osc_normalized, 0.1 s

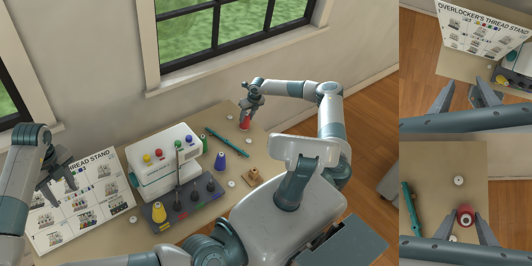R 691 -481 74, 17 -3 -98, -17 -99 0, 49. L 484 478 403, 0 0 -100, 41 -91 0, 58. Base. Camera -146 424 1204, 56 -40 -72, -56 -83 3

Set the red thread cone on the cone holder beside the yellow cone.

[-0.033, 0.048, 0.097, 0.000, 0.000, 0.000, 0.39, 0.000, 0.000, 0.000, 0.000, 0.000, 0.000, 0.10, 0.000, 0.000, 0.000]
